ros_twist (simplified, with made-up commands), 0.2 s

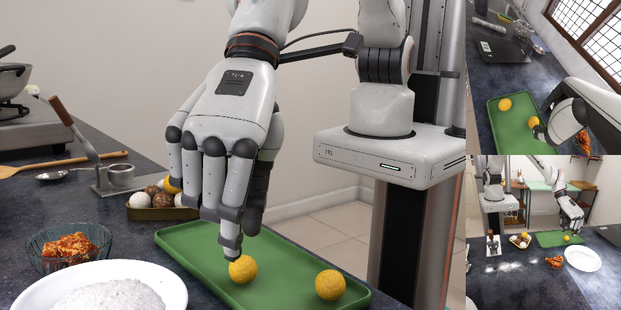R 770 251 70, 1 -1 -100, 90 44 0, 23, tips 21 35 177, 21 98 178, 9 61 105, -14 57 94, -30 56 84. Camera 1132 618 309, -66 -70 -28, -73 69 0

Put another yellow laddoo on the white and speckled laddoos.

twist: {linear: {x: 0.000, y: -0.002, z: -0.043}, angular: {x: 0.00, y: 0.00, z: 0.00}}
gripper: {position: 0.023}
thumb: {thumb_x: 0.000, thumb_y: 0.000, thumb_z: 0.000}
index: {index_x: 0.000, index_y: 0.000, index_z: 0.000}
middle: {middle_x: 0.000, middle_y: 0.000, middle_z: 0.000}
ring: {ring_x: 0.000, ring_y: 0.000, ring_z: 0.000}
little: {little_x: 0.000, little_y: 0.000, little_z: 0.000}
